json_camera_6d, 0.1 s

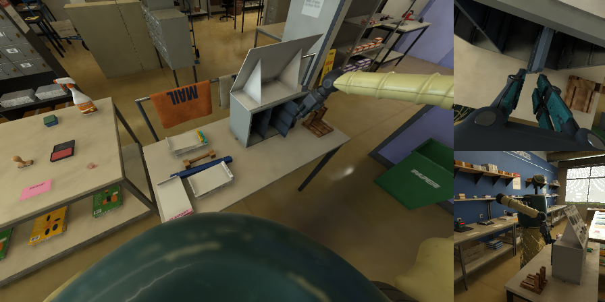R 399 -205 845, -16 35 92, 88 -38 30, 24. Base. Head 8 51. Camera 766, 0 -62 -78
{"arm": {"position": [0.399, -0.205, 0.845], "rotation": [-0.452, -0.856, 0.249, 0.877, -0.376, 0.300], "gripper": 0.024}, "base": [0.000, 0.000, 0.000], "head": [0.136, 0.897]}

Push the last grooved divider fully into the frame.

{"arm": {"position": [0.398, -0.190, 0.836], "rotation": [-0.452, -0.857, 0.249, 0.877, -0.375, 0.301], "gripper": 0.024}, "base": [0.000, 0.000, 0.000], "head": [0.138, 0.897]}
